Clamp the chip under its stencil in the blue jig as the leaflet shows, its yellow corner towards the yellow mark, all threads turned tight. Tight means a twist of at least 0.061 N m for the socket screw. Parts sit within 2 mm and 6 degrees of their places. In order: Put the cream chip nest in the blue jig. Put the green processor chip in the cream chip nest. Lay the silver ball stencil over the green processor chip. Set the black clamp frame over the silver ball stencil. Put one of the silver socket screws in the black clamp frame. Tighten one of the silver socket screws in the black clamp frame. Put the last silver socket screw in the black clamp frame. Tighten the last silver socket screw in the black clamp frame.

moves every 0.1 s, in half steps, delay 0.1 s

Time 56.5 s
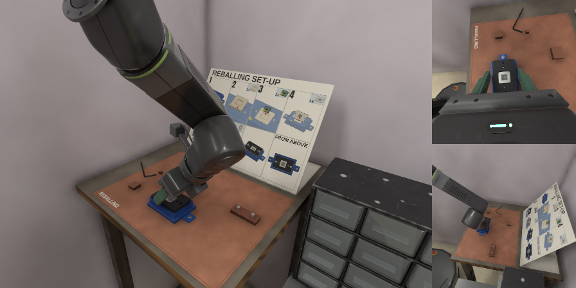C526 R473591374450576541564500577061e468470306

R574492489479470468500
R582500489481466464500
R583502488482466462500
R582502486483466461500
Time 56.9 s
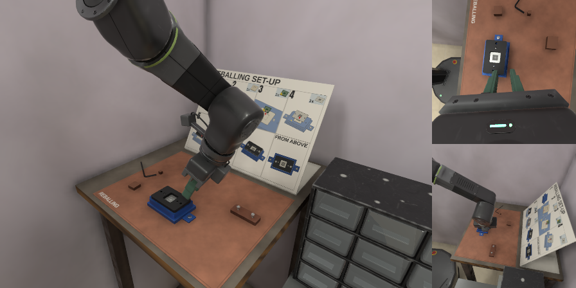C526 R488589372461590520546500589026e468472308

R582502486488466460500
R582504486489466459500
R570510487493470464500
R554514491496478472500
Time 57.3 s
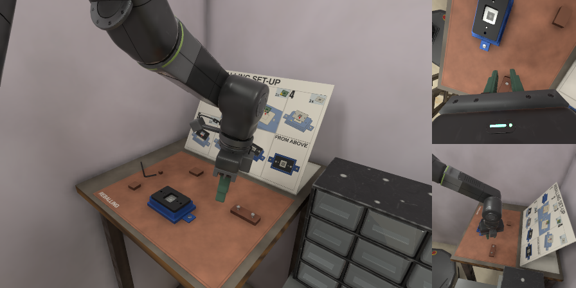C526 R506589370486599503522500597026e468474311

R532518493498488482500
R511518495
R502510496
hold
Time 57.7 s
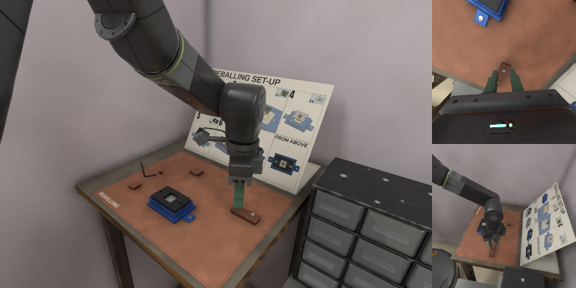C526 R514593369499600500512500599026e469476313

hold
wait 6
R501500497500498500492
R501502497
R499504498
